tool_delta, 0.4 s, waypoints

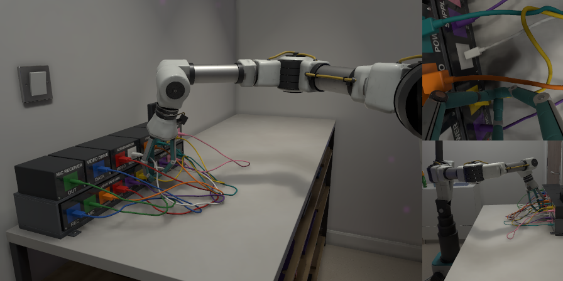R -177 346 938, -28 93 26, 36 35 -87, 0, tips 0 0 195, 4 4 200, 0 11 199. Base. Camera 393, 0 25 97, 100 1 0

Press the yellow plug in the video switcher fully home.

R499505498500499500517t500483505i509503500m487498500 B500500500
